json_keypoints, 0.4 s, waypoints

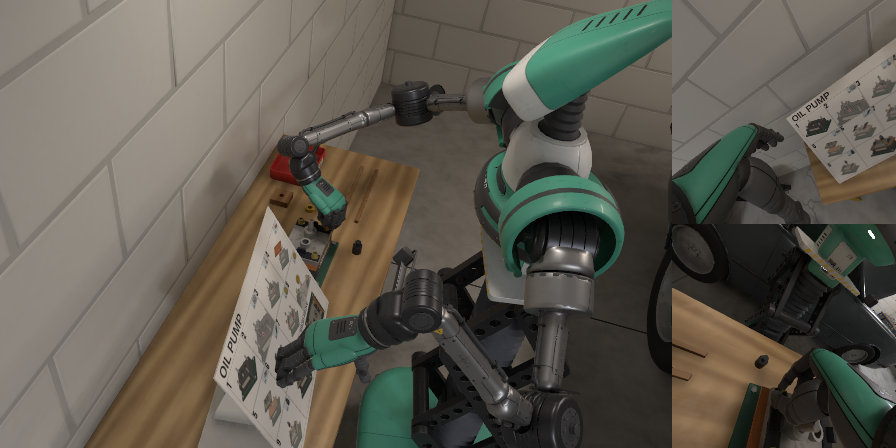R 403 -138 85, 0 0 -100, -92 39 0, 0, tips 21 41 122, 17 57 124, 7 43 69, -10 40 62, -21 40 55. L 372 465 343, 0 0 -100, -100 0 0, 96, tips 15 12 123, 21 -106 124, 4 -106 125, -13 -107 122, -28 -104 102. Base. Camera 390 1023 1132, 0 -74 -67, -99 -9 11
{"right": {"points": [403.2, -137.4, 205.1, 412.4, -141.5, 85.1, 394.0, -133.6, 85.1], "thumb": [21.2, 40.6, 122.0], "index": [16.5, 57.4, 123.6], "middle": [6.7, 43.2, 69.2], "ring": [-9.9, 40.3, 61.6], "little": [-21.1, 39.9, 55.4]}, "left": {"points": [372.1, 464.3, 462.7, 314.3, 464.6, 342.6, 430.3, 464.5, 342.8], "thumb": [15.0, 12.0, 123.1], "index": [21.1, -105.6, 124.2], "middle": [4.0, -106.2, 125.3], "ring": [-12.6, -106.9, 121.5], "little": [-28.1, -104.4, 102.2]}, "base": [0.0, 0.0, 0.000]}

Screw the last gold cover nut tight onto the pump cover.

{"right": {"points": [404.9, -134.7, 205.6, 408.9, -143.8, 85.6, 400.5, -125.3, 85.7], "thumb": [17.2, 52.5, 118.1], "index": [18.0, 43.4, 118.1], "middle": [6.8, 43.5, 64.5], "ring": [-9.8, 41.6, 57.1], "little": [-21.1, 40.5, 52.3]}, "left": {"points": [372.8, 465.4, 461.9, 315.0, 465.6, 341.9, 431.0, 465.5, 342.0]}, "base": [0.0, 0.1, 0.000]}
